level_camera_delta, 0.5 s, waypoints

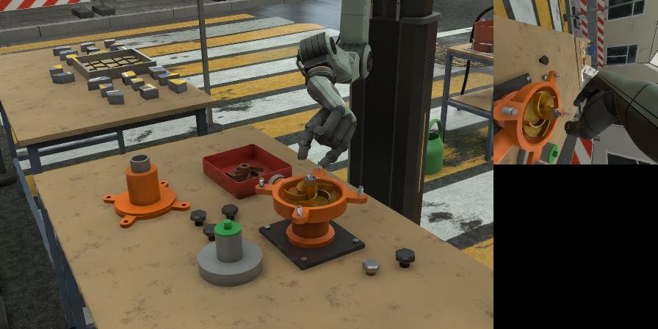R 117 462 1055, -51 70 -49, 65 -5 -76, 24, tips 19 26 148, 20 86 150, 8 53 89, -13 49 79. Base. Camera 1440, -2 41 91, 100 5 0

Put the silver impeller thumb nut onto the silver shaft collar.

R502492500505502494499t500500500i500500500m500500500r500500500
